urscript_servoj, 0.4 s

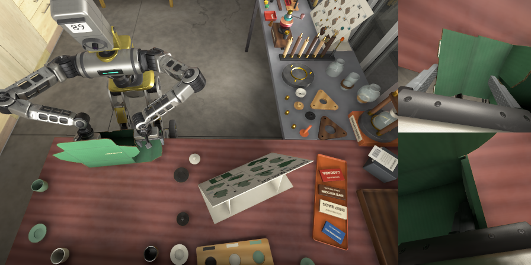R joints 105 38 -123 126 -122 71 -83, 422 -158 21, 45 -11 -89, -4 -99 10, 0. L joints 112 39 -120 114 97 -69 71, 403 158 51, 5 1 -100, 2 -100 -1, 103. Torso joints 303. Base. Camera 866 389 1014, -46 2 -89, 8 100 -3
servoj([1.8380, 0.6676, -2.1390, 2.1992, -2.1330, 1.2449, -1.4482]) # right
rq_move(255) # right
servoj([1.9619, 0.6877, -2.1030, 1.9981, 1.6852, -1.1999, 1.2404]) # left
rq_move(17) # left
set_torso([0.303])
set_base([0.000, 0.000, 0.0000])

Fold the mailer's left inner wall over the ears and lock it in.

servoj([1.8091, 0.6708, -2.1595, 2.1993, -2.2012, 1.2322, -1.4096]) # right
servoj([1.9192, 0.5940, -2.0894, 1.9663, 1.6726, -1.1597, 1.3083]) # left
rq_move(0) # left
set_base([0.000, 0.000, -0.0002])
